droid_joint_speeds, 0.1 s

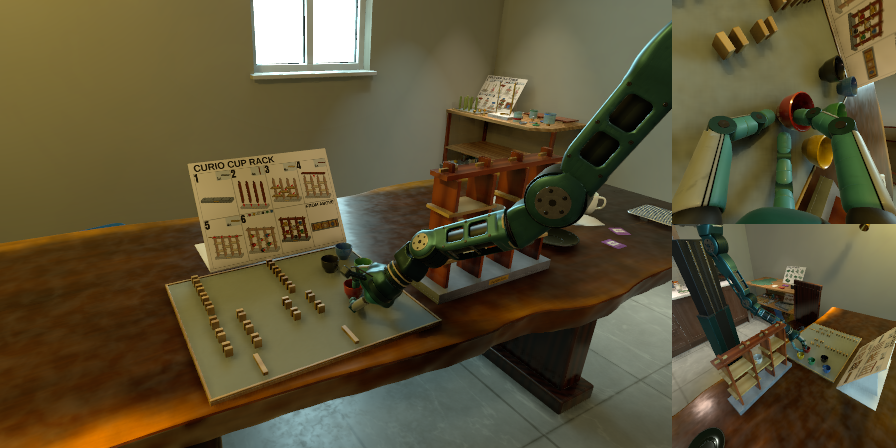R joints -3 18 43 45 -29 36, 594 21 31, 72 -28 -64, -2 -92 38, 26, tips 0 -21 152, 18 11 153, -18 11 153. Torso joints 826. Base. Camera 56 771 605, 58 -71 -39, -77 -64 2

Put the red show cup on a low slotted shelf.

[0.00, 0.01, -0.02, 0.01, 0.01, -0.01, 0.82, 0.000, 0.000, 0.000, 0.000, 0.000, 0.000, 0.000, 0.000, 0.000, 0.000, 0.000, 0.000, 0.00]
